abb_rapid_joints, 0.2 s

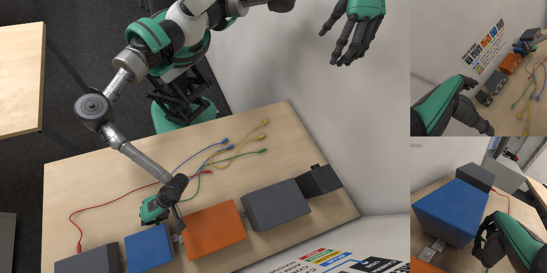R joints 108 77 -103 85 -124 94 -45, 503 -606 772, 20 -11 -97, -52 -86 -1, 1, tips 18 34 107, 19 57 109, 6 45 62, -10 43 56, -23 42 51. L joints 130 5 -46 45 81 -97 -6, 595 -11 1220, 4 -7 -100, -61 79 -8, 96, tips 15 12 123, 21 -106 124, 4 -106 125, -13 -107 122, -28 -104 102. Torso joints 127. Base. Camera 616 -536 1516, -25 37 -90, 75 66 6
T_ROB_R: MoveAbsJ [108.3,77.3,-103.2,85.0,-124.0,94.0,-44.7], vmax, fine, tool0;
T_ROB_R: g_MoveTo 1.4;
T_ROB_R: Set_thumb [17.8,34.4,106.8];
T_ROB_R: Set_index [18.7,56.7,109.5];
T_ROB_R: Set_middle [6.2,44.8,62.3];
T_ROB_R: Set_ring [-9.8,42.7,55.7];
T_ROB_R: Set_little [-22.5,41.7,50.6];
T_ROB_L: MoveAbsJ [130.4,5.0,-46.4,45.4,81.0,-97.3,-5.5], vmax, fine, tool0;
T_ROB_L: g_MoveTo 96.0;
T_ROB_L: Set_thumb [15.1,12.0,123.1];
T_ROB_L: Set_index [21.1,-105.7,124.2];
T_ROB_L: Set_middle [4.0,-106.2,125.3];
T_ROB_L: Set_ring [-12.5,-106.9,121.5];
T_ROB_L: Set_little [-28.1,-104.4,102.2];
Set_torso [127.0];
Set_base [0.0,0.0,0.0];

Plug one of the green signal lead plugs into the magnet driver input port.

T_ROB_R: MoveAbsJ [108.3,77.3,-103.2,84.9,-124.0,93.9,-44.7], vmax, fine, tool0;
T_ROB_R: g_MoveTo 5.1;
T_ROB_R: Set_thumb [17.8,31.0,106.8];
T_ROB_R: Set_index [18.7,58.7,108.5];
T_ROB_R: Set_middle [6.1,44.6,62.6];
T_ROB_R: Set_ring [-9.6,42.5,55.9];
T_ROB_R: Set_little [-22.3,41.5,50.9];
